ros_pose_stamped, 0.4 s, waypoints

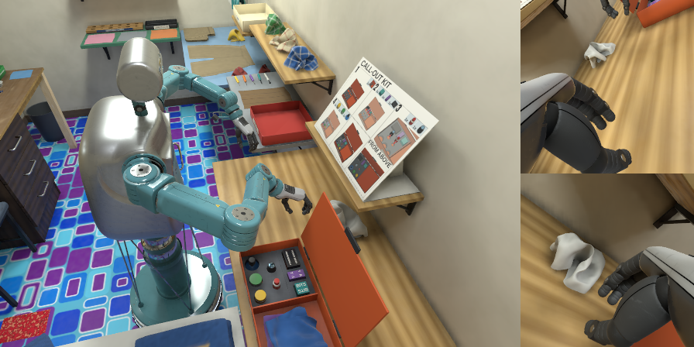R 545 -204 125, 17 -5 -98, 94 -27 18, 33, tips 15 23 124, 21 71 125, 4 71 125. L 438 205 128, 0 -13 -99, -64 76 -10, 40, tips 15 -20 124, 21 -74 125, 4 -74 125. Base. Camera 234 -949 1012, 17 73 -66, 97 -23 0
right_pose: {position: {x: 0.5454, y: -0.2042, z: 0.1249}, orientation: {x: 0.796, y: 0.599, z: 0.054, w: 0.073}}
right_gripper: {position: 0.0331}
right_thumb: {thumb_x: 0.0152, thumb_y: 0.0229, thumb_z: 0.1240}
right_index: {index_x: 0.0213, index_y: 0.0709, index_z: 0.1251}
right_middle: {middle_x: 0.0037, middle_y: 0.0712, middle_z: 0.1249}
left_pose: {position: {x: 0.4378, y: 0.2048, z: 0.1278}, orientation: {x: 0.338, y: -0.939, z: 0.062, w: 0.025}}
left_gripper: {position: 0.0397}
left_thumb: {thumb_x: 0.0152, thumb_y: -0.0196, thumb_z: 0.1240}
left_index: {index_x: 0.0210, index_y: -0.0743, index_z: 0.1250}
left_middle: {middle_x: 0.0039, middle_y: -0.0742, middle_z: 0.1252}
base: {forward: 0.0000, left: 0.0000, turn_left: 0.000}

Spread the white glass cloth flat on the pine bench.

right_pose: {position: {x: 0.5787, y: -0.1915, z: 0.1014}, orientation: {x: 0.810, y: 0.577, z: 0.062, w: 0.087}}
right_gripper: {position: 0.0333}
right_thumb: {thumb_x: 0.0154, thumb_y: 0.0231, thumb_z: 0.1240}
right_middle: {middle_x: 0.0038, middle_y: 0.0708, middle_z: 0.1249}
left_pose: {position: {x: 0.4378, y: 0.2049, z: 0.1282}, orientation: {x: 0.338, y: -0.939, z: 0.063, w: 0.025}}
left_gripper: {position: 0.0400}
left_thumb: {thumb_x: 0.0156, thumb_y: -0.0199, thumb_z: 0.1240}
left_index: {index_x: 0.0210, index_y: -0.0736, index_z: 0.1249}
left_middle: {middle_x: 0.0040, middle_y: -0.0743, middle_z: 0.1251}
base: {forward: 0.0000, left: -0.0001, turn_left: 0.000}
